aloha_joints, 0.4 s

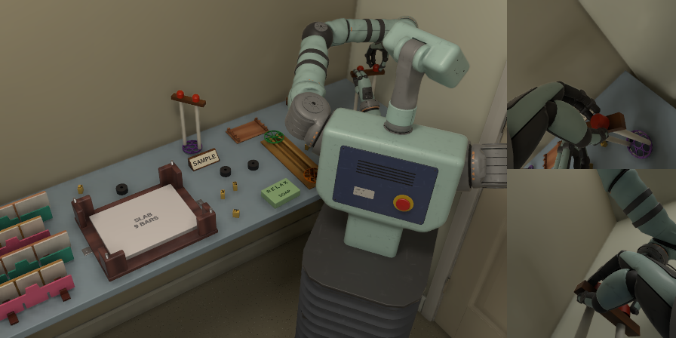R joints 59 -5 -59 57 -91 -58 155, 562 212 198, 82 57 0, 0 0 100, 2, tips 13 29 104, 13 48 106, 6 38 52. L joints 106 41 -86 77 115 -124 156, 600 151 222, 0 0 -100, -54 -84 0, 23, tips 13 -22 104, 20 -57 105, 5 -57 105. Torso joints 251. Base. Camera -1104 -79 1221, 70 28 -66, 37 -93 0
[1.844, 0.712, -1.508, 1.350, 2.014, -2.167, 2.726, 0.28, 0.013, -0.022, 0.104, 0.020, -0.057, 0.105, 0.005, -0.057, 0.105, 1.029, -0.079, -1.026, 0.988, -1.584, -1.013, 2.707, 0.02, 0.013, 0.029, 0.104, 0.013, 0.048, 0.106, 0.006, 0.038, 0.052, 0.251, 0.000, 0.000, 0.000]

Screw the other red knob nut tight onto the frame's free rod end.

[1.803, 0.758, -1.449, 1.423, 1.913, -2.107, 2.586, 0.14, 0.014, -0.032, 0.101, 0.019, -0.055, 0.104, 0.005, -0.054, 0.103, 1.029, -0.080, -1.026, 0.987, -1.583, -1.012, 2.706, 0.00, 0.018, 0.058, 0.089, 0.021, 0.014, 0.085, 0.006, 0.038, 0.052, 0.251, 0.000, 0.000, 0.000]
